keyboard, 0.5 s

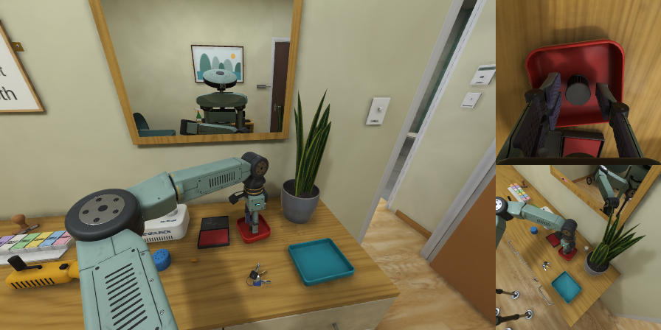R 20 466 470, 0 100 0, 26 0 -97, 44. Base. Camera 504, 0 43 90, 100 0 0

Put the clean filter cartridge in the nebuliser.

> d7 r38 w21 i1 q6 l2 z9
